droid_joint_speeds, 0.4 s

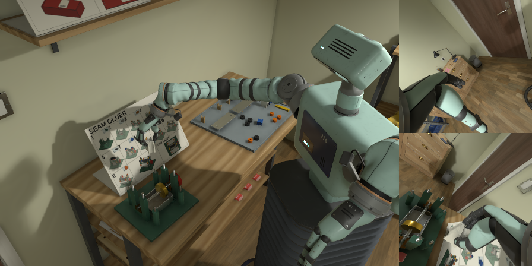R joints 52 57 -29 92 86 -89 45, 580 -284 238, -1 0 -100, 97 25 -1, 20, tips 12 22 104, 18 54 105, 3 55 105. L joints 116 119 -70 127 137 -116 92, 318 391 476, 0 0 -100, -94 -34 0, 81, tips 13 10 103, 18 -89 104, 3 -90 105. Torso joints 307. Base. Camera 608 659 992, -18 -77 -61, -97 23 0

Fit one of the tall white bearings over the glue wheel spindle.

[0.43, -0.58, -0.20, -0.61, -0.02, 0.10, -0.54, 0.93, 0.000, 0.000, 0.000, 0.000, 0.000, 0.000, 0.000, 0.000, 0.000, 0.00, 0.00, 0.00, 0.00, 0.00, 0.00, 0.00, 0.00, 0.000, 0.000, 0.000, 0.000, 0.000, 0.000, 0.000, 0.000, 0.000, 0.000, 0.000, 0.000, 0.000]
